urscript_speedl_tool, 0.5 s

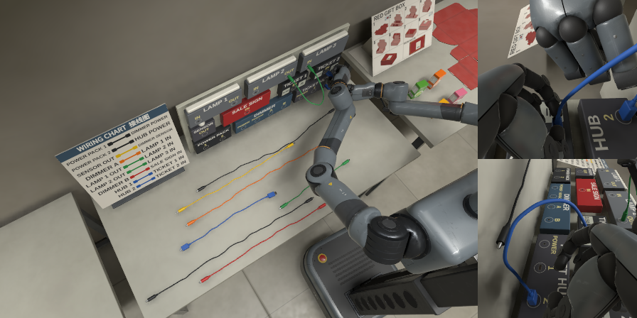R 459 1193 897, -48 57 67, -87 -23 -44, 15, tips 17 25 107, 26 67 109, 6 44 75, -13 41 67. L 394 1130 932, -37 61 70, -77 22 -60, 2, tips 18 -33 107, 25 -59 108, 6 -44 75, -13 -40 67. Base. Camera 1279, 0 90 43, 100 0 0

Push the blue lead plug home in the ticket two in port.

speedl(in_tool([0.000, 0.000, 0.000, 0.00, 0.00, 0.00]), a=5) # right
rq_move(215) # right
set_thumb([0.000, 0.000, 0.000]) # right
set_index([0.000, 0.000, 0.000]) # right
set_middle([0.000, 0.000, 0.000]) # right
set_ring([0.000, 0.000, 0.000]) # right
speedl(in_tool([-0.003, 0.006, 0.005, 0.00, 0.00, 0.00]), a=5) # left
rq_move(249) # left
set_thumb([-0.002, 0.001, 0.001]) # left
set_index([0.000, 0.000, 0.002]) # left
set_middle([0.000, 0.000, 0.000]) # left
set_ring([0.000, 0.000, 0.000]) # left
set_base([0.000, 0.000, 0.000])
